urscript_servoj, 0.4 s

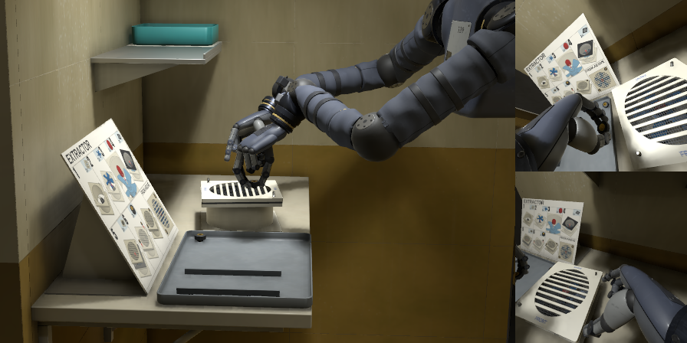R joints 15 64 -27 95 88 -37 17, 535 -326 140, 2 58 -82, 100 -3 1, 61, tips 15 -5 125, 15 99 126, 6 44 74, -10 40 66, -22 39 59. L joints 52 -1 -71 83 12 -95 80, 540 -91 130, 1 -1 -100, -98 -19 0, 17, tips 15 -30 124, 24 -61 125, 6 -63 125, -10 -43 56, -22 -41 51. Torso joints 779. Camera 710 1783 563, -9 -97 -21, -100 9 1
servoj([0.2620, 1.1174, -0.4733, 1.6647, 1.5401, -0.6484, 0.2900]) # right
rq_move(92) # right
set_thumb([0.015, -0.005, 0.125]) # right
set_index([0.015, 0.099, 0.126]) # right
set_middle([0.006, 0.044, 0.074]) # right
set_ring([-0.010, 0.040, 0.066]) # right
set_little([-0.022, 0.039, 0.059]) # right
servoj([0.9028, -0.0246, -1.2474, 1.4451, 0.2045, -1.6501, 1.3937]) # left
rq_move(210) # left
set_thumb([0.015, -0.030, 0.124]) # left
set_index([0.024, -0.061, 0.125]) # left
set_middle([0.006, -0.063, 0.125]) # left
set_ring([-0.010, -0.043, 0.056]) # left
set_little([-0.022, -0.041, 0.051]) # left
set_torso([0.779])

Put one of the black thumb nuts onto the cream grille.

servoj([0.2640, 1.1186, -0.4740, 1.6678, 1.5360, -0.6496, 0.2962]) # right
rq_move(93) # right
set_thumb([0.015, -0.005, 0.124]) # right
set_index([0.015, 0.098, 0.125]) # right
set_ring([-0.010, 0.040, 0.067]) # right
set_little([-0.021, 0.039, 0.059]) # right
servoj([1.0222, -0.0949, -1.4461, 1.4773, 0.3595, -1.7233, 1.6014]) # left
rq_move(249) # left
set_thumb([0.016, -0.046, 0.119]) # left
set_index([0.023, -0.054, 0.123]) # left
set_middle([0.006, -0.055, 0.122]) # left
set_ring([-0.011, -0.043, 0.056]) # left
set_little([-0.022, -0.042, 0.051]) # left
set_torso([0.778])
